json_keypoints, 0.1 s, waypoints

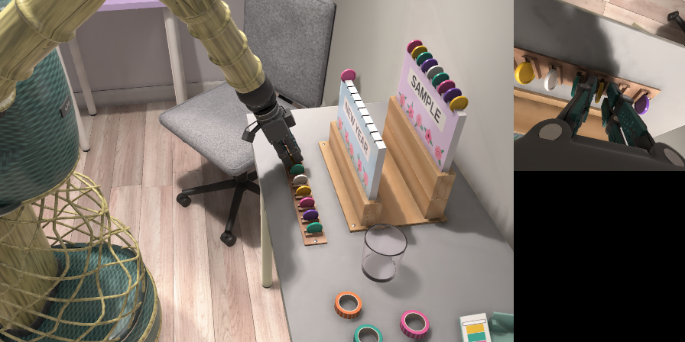R 738 29 45, 39 7 -92, -17 99 0, 20. Camera 702 -958 874, -4 74 -67, 100 4 -2
{"arm": {"points": [691.6, 20.5, 154.8, 741.8, 8.9, 44.7, 735.1, 48.3, 44.7]}}

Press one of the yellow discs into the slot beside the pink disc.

{"arm": {"points": [691.6, 20.4, 155.1, 740.2, 18.5, 45.0, 736.8, 38.2, 44.9]}}
